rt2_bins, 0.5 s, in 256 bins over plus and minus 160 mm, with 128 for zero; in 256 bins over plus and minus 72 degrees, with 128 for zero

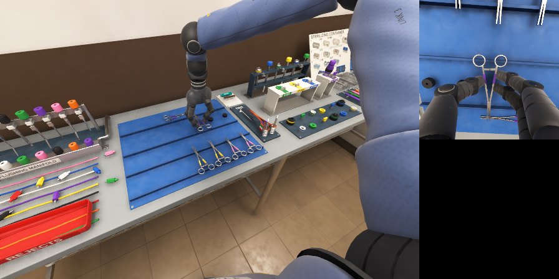R 762 -135 41, 0 0 -100, -20 98 0, 18, tips 0 -20 177, 15 22 179, -15 19 178. Base. Head -14 44. Camera 137 -24 538, 69 -17 -70, -24 -97 0

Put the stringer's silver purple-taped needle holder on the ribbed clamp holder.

0 129 130 116 128 128 128 250 128 128 128 128 128 128 128 128 128 128 128 128 128 128
